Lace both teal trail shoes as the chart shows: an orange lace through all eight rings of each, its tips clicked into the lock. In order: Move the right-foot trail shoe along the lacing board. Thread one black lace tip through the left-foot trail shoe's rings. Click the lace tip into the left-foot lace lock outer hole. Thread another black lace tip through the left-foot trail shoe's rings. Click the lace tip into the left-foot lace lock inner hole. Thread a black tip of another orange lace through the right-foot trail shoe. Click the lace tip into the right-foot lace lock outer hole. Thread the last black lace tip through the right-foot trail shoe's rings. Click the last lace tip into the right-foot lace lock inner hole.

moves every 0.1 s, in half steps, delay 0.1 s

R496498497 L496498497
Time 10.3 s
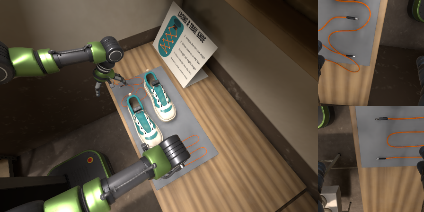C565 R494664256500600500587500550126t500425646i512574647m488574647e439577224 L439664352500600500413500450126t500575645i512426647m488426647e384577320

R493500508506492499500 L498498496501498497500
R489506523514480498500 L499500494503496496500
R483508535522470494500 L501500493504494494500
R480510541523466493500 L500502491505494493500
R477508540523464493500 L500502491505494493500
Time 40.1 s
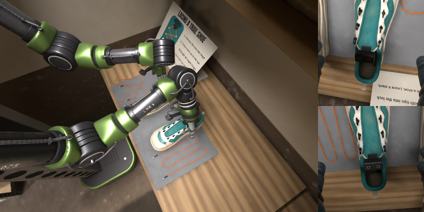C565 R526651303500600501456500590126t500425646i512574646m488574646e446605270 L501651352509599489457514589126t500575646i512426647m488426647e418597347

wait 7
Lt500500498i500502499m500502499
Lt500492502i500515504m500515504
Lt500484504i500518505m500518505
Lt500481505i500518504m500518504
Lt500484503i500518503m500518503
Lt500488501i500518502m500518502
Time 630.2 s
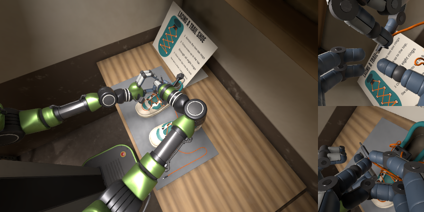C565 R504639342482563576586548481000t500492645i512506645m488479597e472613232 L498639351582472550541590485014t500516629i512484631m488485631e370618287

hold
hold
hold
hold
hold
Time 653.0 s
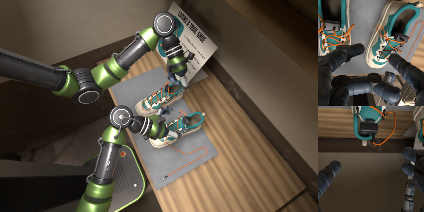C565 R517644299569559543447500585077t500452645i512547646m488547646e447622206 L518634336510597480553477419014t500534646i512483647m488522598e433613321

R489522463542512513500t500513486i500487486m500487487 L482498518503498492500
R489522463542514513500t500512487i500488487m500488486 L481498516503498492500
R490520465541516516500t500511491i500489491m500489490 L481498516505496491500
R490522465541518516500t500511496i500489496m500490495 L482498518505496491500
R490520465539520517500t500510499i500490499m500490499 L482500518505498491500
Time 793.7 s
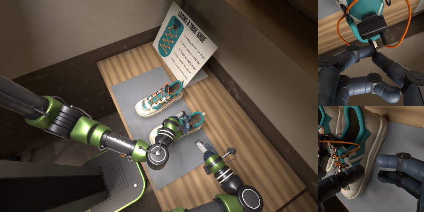C565 R547662279489571570569556454015t500484630i512515631m488515630e483614211 L533655303570557543479460589000t500510646i512496644m488522598e417620293

L499512503t500491496
L497514504
L498516505
Lt500501501i500502499
Li500504498
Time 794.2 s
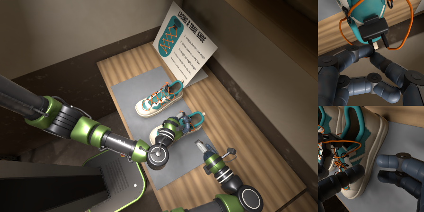C565 R547662279489571570569556454015t500484630i512515631m488515630e483614211 L534657303570557543479460589000t500507644i512494645m488522598e418620293

L497508504t500502502i500505498
Li500506498
Lt500497500
Lt500494498i500505498
hold
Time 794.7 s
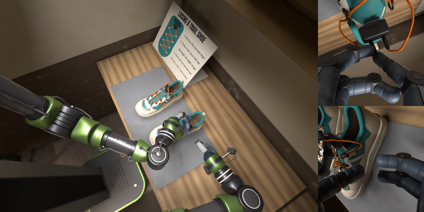C565 R547662279489571570569556454015t500484630i512515631m488515630e483614211 L534657303570557543479460589000t500511647i512496644m488522598e418620293

hold
L497504504t500496498i500500499
L497498504t500495497
L497494504t500495497
L496490502t500494497i500502499
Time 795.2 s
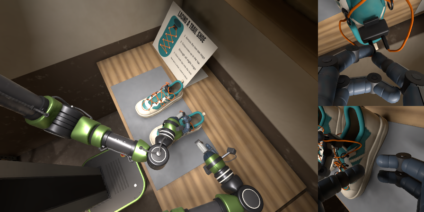C565 R547662279489571570569556454015t500484630i512515631m488515630e483614211 L534657303570557543479460589000t500509645i512494644m488522598e418620293

L498488501t500494497i500504499
L498486501t500494498
L497488499t500498500i500504500
Lt500501501
Lt500502501i500506498
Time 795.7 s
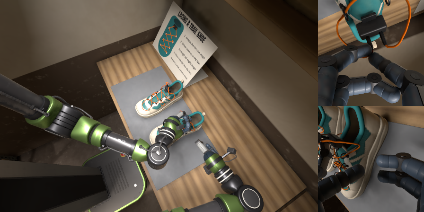C565 R547662279489571570569556454015t500484630i512515631m488515630e483614211 L534655304570557543479460589000t500505644i512492646m488522598e417620293

Li500506497
L498498501t500501500
Li500506497
hold
L497498504
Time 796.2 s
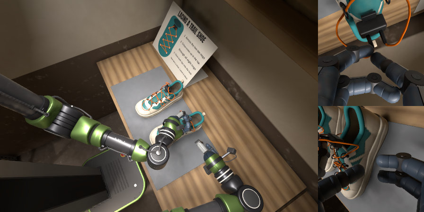C565 R547662279489571570569556454015t500484630i512515631m488515630e483614211 L534655303570557543479460589000t500508645i512495645m488522598e417620293

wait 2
Li500503498
hold
Li500502499
Li500502499
Lt500503499i500497500
hold
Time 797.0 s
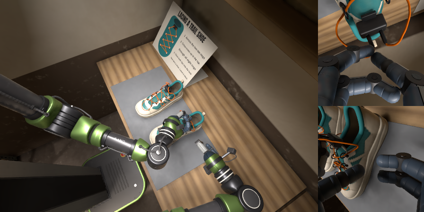C565 R547662279489571570569556454015t500484630i512515631m488515630e483614211 L534655304570557543479460589000t500508645i512495644m488522598e417620293

L498498501t500504500i500497500
Lt500506501i500496501
Lt500506501i500495501
Lt500506501i500495502
Lt500506501i500495502
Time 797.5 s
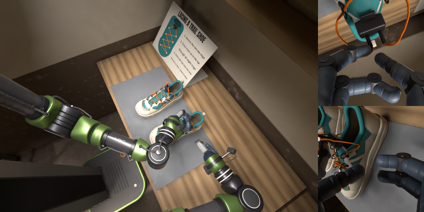C565 R547662279489571570569556454015t500484630i512515631m488515630e483614211 L534654304570557543479460589000t500515645i512491645m488522598e417620293

Li500495501
Li500496500
Lt500501500i500496500
hold
hold
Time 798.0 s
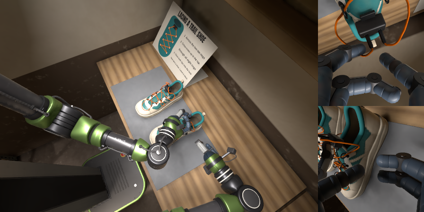C565 R547662279489571570569556454015t500484630i512515631m488515630e483614211 L534654304570557543479460589001t500521646i512483646m488522598e417620293

L493494499
L487488495
L483486493
L483484493
L483482493
L482478491
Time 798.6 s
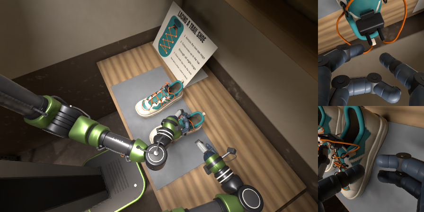C565 R547662279489571570569556454015t500484630i512515631m488515630e483614211 L532652303570557543479460589001t500521646i512483646m488522598e415620293

L479474488
L476472487
L473468486
L473464484
L471456485500500500500
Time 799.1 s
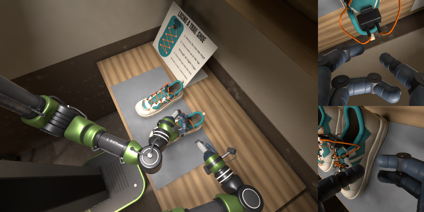C565 R547662279489571570569556454015t500484630i512515631m488515630e483614211 L528647300570557543479460589001t500521646i512483646m488522598e412621294

L473452484
L478464491
L488480494
hold
hold
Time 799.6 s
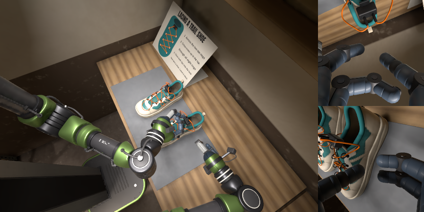C565 R547662279489571570569556454015t500484630i512515631m488515630e483614211 L523640297570558542479460589001t500521646i512483646m488522598e409621294

hold
R496484495t500496500i500504500m500504500 L486490509503510501500t500508496i500489495m500489515
R493468490t500487500i500512500m500513500 L477482516505522502500t500526500i500472500m500447546
R491456486t500480506i500520506m500520506 L466476521507530501500t500533500i500466501m500426546
R489454487t500475516i500521515m500521515 L462474523508530503500t500534501i500466502m500429530
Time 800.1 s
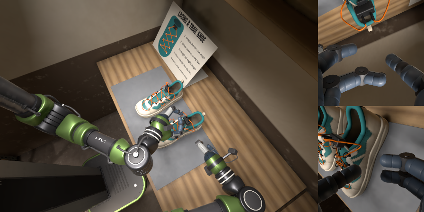C565 R547659278489571570569556454029t500476630i512522631m488522631e482615211 L522638299572558538486458590035t500536645i512466646m488499630e406622296

R489454487t500474514i500524514m500523514 L462474523510530502500t500530500i500469500m500448507
R491456486t500476508i500528509m500528509 L464474522512530503500t500523500i500477500m500472501
R492458484t500474502i500525503m500525503 L464474522514530502500m500486500
R493460481501502497500t500479501i500522501m500522501 L464474522517528503500i500494500m500491499
R490462478500506491500 L464474522517526503500i500498500
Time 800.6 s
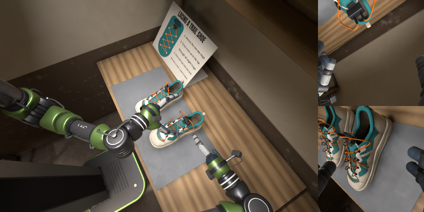C565 R545650275490571570569556454108t500436646i512562647m488561647e479616209 L514633303578557526507451587126t500575646i512427647m488430648e391622302

R483464475499510485500t500493500i500509500m500509500 L464474522520526504500
R475466472498512481500 L462472523520526504500
R473468471498512481500t500498500 L462472523521524503500
R473468471497514484500 L462472523521524503500
R473470471497514484500 L462474523523522502500
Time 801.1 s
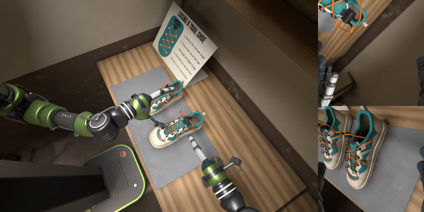C565 R541642269504572569572546447126t500425646i512574647m488574647e467620205 L506626308581556519526438574126t500575646i512426647m488427647e374620306

R475470470496514487500 L462472523523522502500
R472472469496514487500 L462472523523520502500
R472470469497514488500 L462470523525520501500
R471472467497516488500 L462472523526520503500
R468470466497516490500 L459472522528518502500
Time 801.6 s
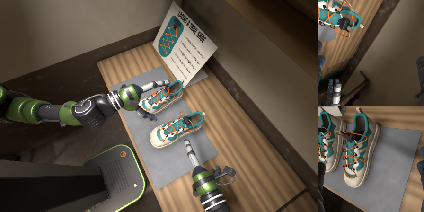C565 R537636263518573566570538439126t500425646i512574647m488574647e457622203 L499621312582555516537428559126t500575646i512426647m488427647e364616305

R466470465497516490500 L459470522528516502500
R466470465498516492500 L459470522529516500500
R465468464498516492500 L460470524529514500500
R463468465498516492500 L460470524529514500500
R466470465497516493500 L462470523529512500500
